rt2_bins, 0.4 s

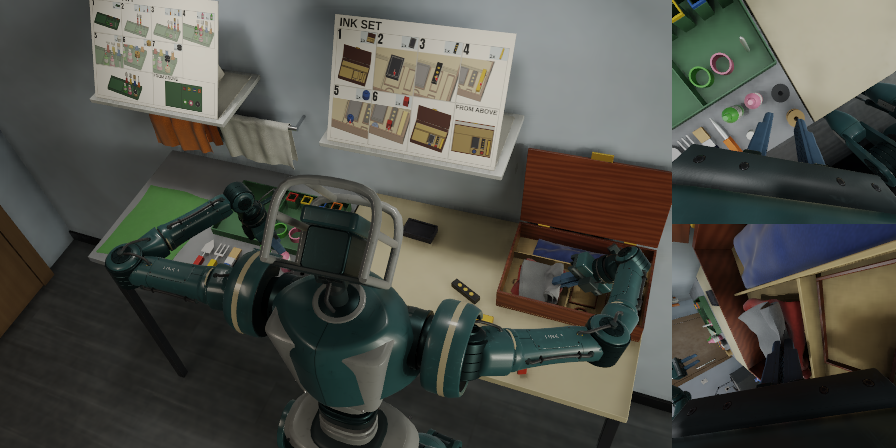R 503 -350 48, 0 73 -68, 0 -68 -73, 3. L 316 347 181, 14 -21 -97, -70 -71 5, 31. Base. Camera -568 -419 1512, 56 36 -75, 39 -91 -15

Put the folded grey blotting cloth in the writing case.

0 128 128 128 128 128 128 212 128 128 128 128 128 128 184 128 128 128
